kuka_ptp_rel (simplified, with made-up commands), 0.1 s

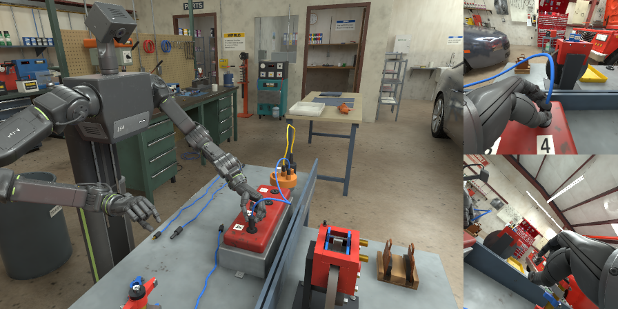R joints -23 72 -23 129 -60 -55 116, 443 -324 216, 78 -7 -62, 62 -5 79, 21, tips 13 16 104, 13 63 106, 5 36 63, -8 34 56, -18 32 50. L joints 46 -1 -54 61 11 -42 88, 645 -117 154, 19 -66 -73, -96 -27 0, 13, tips 15 -25 104, 23 -50 106, 8 -52 105, -9 -36 47, -18 -35 43. Torso joints 825. Base. Camera 896 -842 647, -37 86 -35, 92 39 -2

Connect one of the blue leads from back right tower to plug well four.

R: PTP_REL {A1 0.16, A2 -0.12, A3 -0.05, A4 -0.12, A5 0.07, A6 0.15, A7 -0.08}
R: GRIP(21.3)
L: PTP_REL {A1 0.32, A2 0.03, A3 -1.04, A4 -0.74, A5 0.07, A6 0.68, A7 0.97}
L: GRIP(0.0)
